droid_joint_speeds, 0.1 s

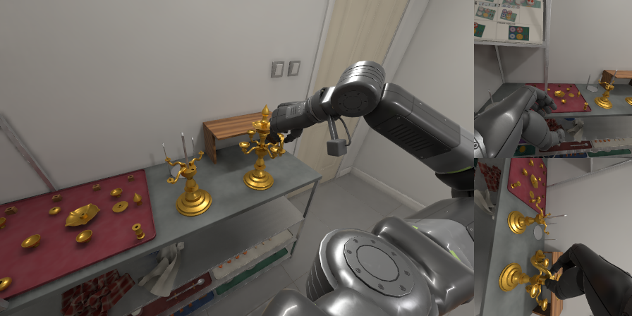R joints 88 119 -49 133 94 -72 -22, 265 -480 353, 29 -53 -79, 88 47 0, 0, tips 15 36 124, 16 57 126, 7 45 62, -10 42 56, -22 42 51. L joints 81 113 -58 125 140 -51 13, 301 318 365, 8 -70 -71, -98 10 -20, 40, tips 15 -20 124, 21 -74 125, 4 -74 125, -12 -75 122, -27 -77 109. Torso joints 323. Base. Head -47 33. Camera 59 -65 584, 56 -61 -56, -73 -68 1

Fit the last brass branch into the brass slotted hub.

[0.04, -0.17, -0.46, -0.11, 0.17, 0.50, -0.65, 1.00, 0.000, 0.000, 0.000, 0.000, 0.000, 0.000, 0.000, 0.000, 0.000, 0.000, 0.000, 0.000, 0.000, 0.000, 0.000, 0.00, 0.00, 0.00, 0.00, 0.00, 0.00, 0.00, 0.59, 0.000, 0.000, 0.000, 0.000, 0.000, 0.000, 0.000, 0.000, 0.000, 0.000, 0.000, 0.000, 0.000, 0.000, 0.000, 0.000, 0.000, 0.000, 0.00, 0.00, 0.00]
